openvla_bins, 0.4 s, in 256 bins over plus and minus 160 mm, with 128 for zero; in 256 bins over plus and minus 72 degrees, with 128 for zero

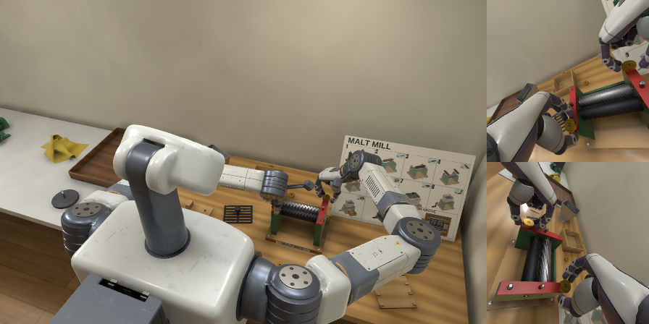R 284 117 1276, 4 78 62, -66 -45 61, 29, tips 14 25 124, 23 69 125, 6 70 125, -10 41 66, -21 39 60. L 107 148 1248, 4 78 63, 2 63 -78, 29, tips 15 -25 124, 24 -69 125, 6 -69 125, -10 -40 66, -21 -39 60. Base. Camera 1780, -3 -78 -63

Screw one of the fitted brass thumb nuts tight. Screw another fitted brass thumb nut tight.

128 128 128 127 89 98 78 128 128 128 128 128 128 128 128 128 128 128 128 128 128 128 129 128 128 126 90 97 79 128 128 128 128 128 128 128 128 128 128 128 128 128 128 128 128 128 128
